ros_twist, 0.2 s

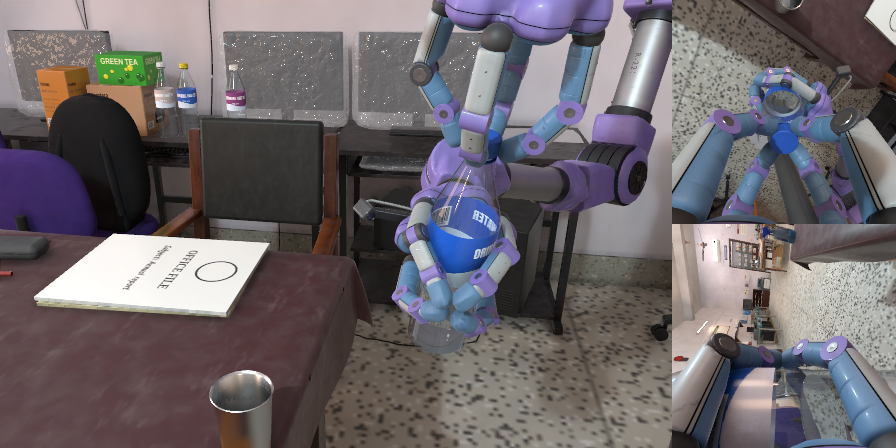R 777 -27 1002, 70 68 -21, -54 32 -78, 11, tips 0 -13 169, 11 -3 169, 0 17 168, -15 -3 169. L 742 -33 1169, -8 -24 -97, 49 -85 18, 27, tips 0 24 177, 24 0 177, -1 -22 177, -22 -1 176. Camera 1147 317 1307, -52 -76 -39, -82 57 -1

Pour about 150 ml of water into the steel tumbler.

right_twist: {linear: {x: 0.000, y: 0.000, z: 0.000}, angular: {x: 0.00, y: 0.00, z: 0.00}}
right_gripper: {position: 0.000}
right_thumb: {thumb_x: 0.000, thumb_y: 0.000, thumb_z: 0.000}
right_index: {index_x: 0.000, index_y: 0.000, index_z: 0.000}
right_middle: {middle_x: 0.000, middle_y: 0.000, middle_z: 0.000}
right_ring: {ring_x: 0.000, ring_y: 0.000, ring_z: 0.000}
left_twist: {linear: {x: -0.001, y: 0.002, z: 0.000}, angular: {x: 0.13, y: 0.42, z: 1.57}}
left_gripper: {position: 0.012}
left_thumb: {thumb_x: 0.000, thumb_y: 0.005, thumb_z: 0.006}
left_index: {index_x: 0.005, index_y: 0.001, index_z: 0.005}
left_middle: {middle_x: 0.001, middle_y: -0.005, middle_z: 0.005}
left_ring: {ring_x: -0.005, ring_y: -0.003, ring_z: 0.005}
